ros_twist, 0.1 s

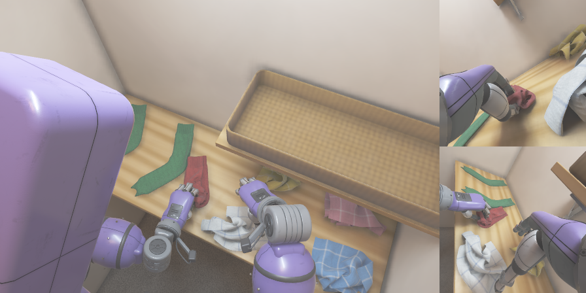R 380 -131 963, 0 0 -100, 65 76 0, 96, tips 15 -12 123, 21 106 124, 4 107 125, -13 107 122. L 384 54 819, 52 9 -85, -83 -15 -53, 6, tips 17 -40 122, 21 -62 125, 4 -62 124, -13 -59 122. Base. Camera 132 -212 1748, 42 26 -87, 44 -90 -5

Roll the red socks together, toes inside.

right_twist: {linear: {x: 0.000, y: 0.000, z: 0.000}, angular: {x: 0.00, y: 0.00, z: 0.00}}
right_gripper: {position: 0.096}
right_thumb: {thumb_x: 0.000, thumb_y: 0.000, thumb_z: 0.000}
right_index: {index_x: 0.000, index_y: 0.000, index_z: 0.000}
right_middle: {middle_x: 0.000, middle_y: 0.000, middle_z: 0.000}
right_ring: {ring_x: 0.000, ring_y: 0.000, ring_z: 0.000}
left_twist: {linear: {x: 0.007, y: -0.001, z: -0.003}, angular: {x: 0.00, y: 0.00, z: 0.00}}
left_gripper: {position: 0.000}
left_thumb: {thumb_x: 0.013, thumb_y: -0.063, thumb_z: -0.052}
left_index: {index_x: -0.003, index_y: 0.041, index_z: -0.025}
left_middle: {middle_x: -0.002, middle_y: 0.026, middle_z: -0.010}
left_ring: {ring_x: 0.000, ring_y: 0.010, ring_z: 0.000}
cmd_vel: {linear: {x: 0.000, y: 0.000}, angular: {z: 0.00}}
